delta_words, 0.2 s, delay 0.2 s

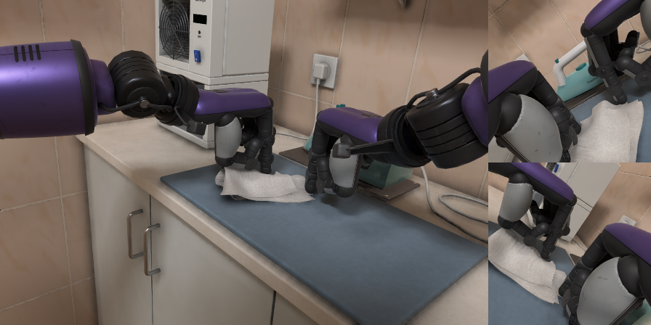R 165 332 739, -18 90 39, -18 -42 89, 0, tips 37 77 141, 30 85 218, 11 76 130, -17 70 116, -39 68 105. L 64 327 815, 39 88 27, -64 47 -60, 0, tips 37 -77 141, 30 -83 218, 10 -76 130, -18 -70 115, -39 -68 104. Camera 1204, 3 37 93, 100 -7 0

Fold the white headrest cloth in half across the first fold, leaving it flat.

R up 2 near 1 tipaway 0t500500500i501496498m499500500r500501500l500500500 L right 5 up 22 away 4t500500500i500499500m500500500r500500500l500500500
